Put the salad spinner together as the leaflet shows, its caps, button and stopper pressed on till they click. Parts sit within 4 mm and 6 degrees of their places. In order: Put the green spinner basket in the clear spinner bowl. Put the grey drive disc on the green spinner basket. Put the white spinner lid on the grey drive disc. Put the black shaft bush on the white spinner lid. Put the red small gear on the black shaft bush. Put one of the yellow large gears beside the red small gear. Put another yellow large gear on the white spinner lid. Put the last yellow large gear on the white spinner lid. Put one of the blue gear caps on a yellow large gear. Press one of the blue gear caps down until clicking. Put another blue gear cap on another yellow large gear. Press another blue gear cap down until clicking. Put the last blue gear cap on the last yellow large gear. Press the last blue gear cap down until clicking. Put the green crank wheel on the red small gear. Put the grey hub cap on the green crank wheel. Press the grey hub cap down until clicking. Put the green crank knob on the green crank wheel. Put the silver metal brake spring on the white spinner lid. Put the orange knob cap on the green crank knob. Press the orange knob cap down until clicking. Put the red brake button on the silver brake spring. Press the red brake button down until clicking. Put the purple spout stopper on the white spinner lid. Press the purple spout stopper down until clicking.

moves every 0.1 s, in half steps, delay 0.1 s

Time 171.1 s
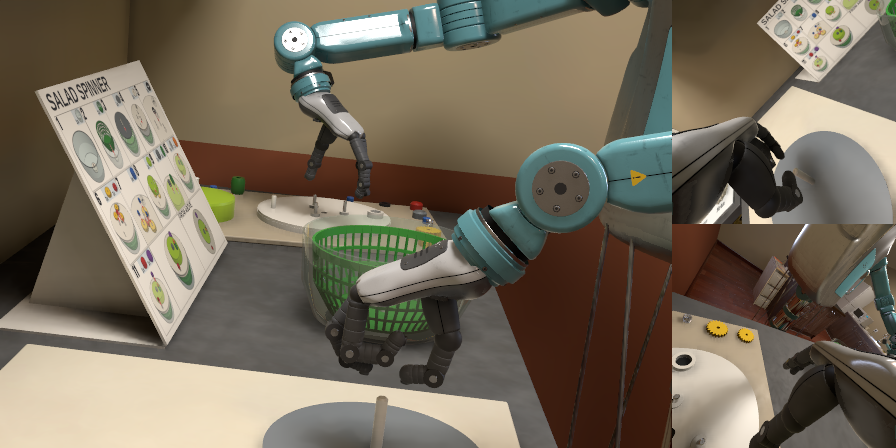C515 R510575612500600500573500432096t515490624i521602625m504605625e555508627 L517580430494600501599506485011t517471607i518434607m506457574e610510411

L496536502
L498544501
L497538499
L500530500
L500520500
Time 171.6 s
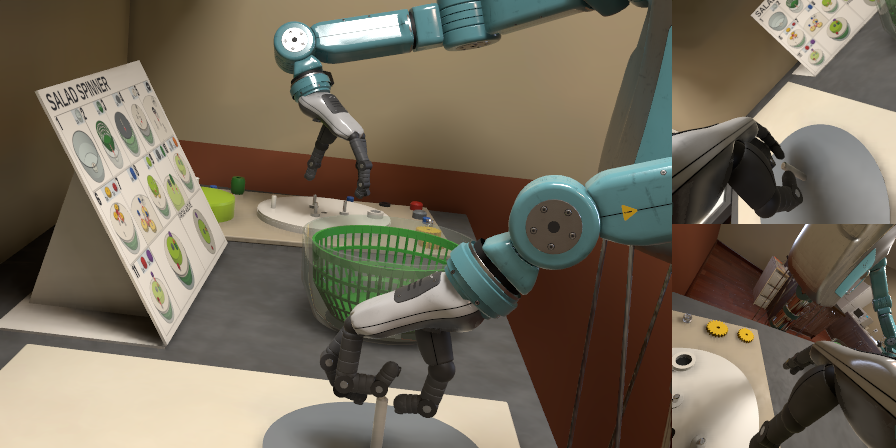C515 R510575612500600500573500432096t515490624i521602625m504605625e555508627 L517588430494600501599506484011t517471607i518434607m506457574e609514415

L500510500
hold
hold
hold
Lt500495500i500504501
hold
